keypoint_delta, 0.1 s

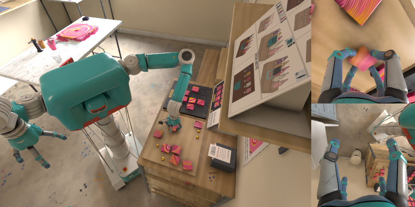R -421 513 237, 0 100 1, 83 -1 56, 126, tips 0 -73 123, 72 0 123, 0 72 123, -72 0 123. L 78 902 552, 1 100 1, -92 0 39, 46, tips 0 29 122, 30 0 123, 0 -30 123, -29 0 122. Base. Camera 1781, -3 76 64, 100 4 0

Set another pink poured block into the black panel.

R500500500 L500497500513501494485501506t500491498i487500496m500512496r512500497
